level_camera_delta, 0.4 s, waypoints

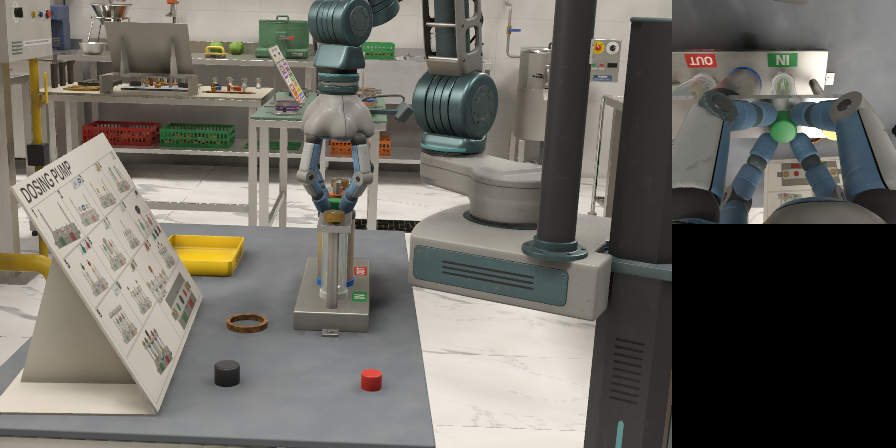R 6 282 1306, 0 100 0, -74 0 -67, 26, tips 0 -23 156, 22 0 156, 0 22 157, -23 0 157. Base. Camera 463, 1 24 97, 100 -3 0

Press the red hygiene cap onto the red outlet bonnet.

R500490500500499500508t500497501i504500501m500504501r496500501 B500500500
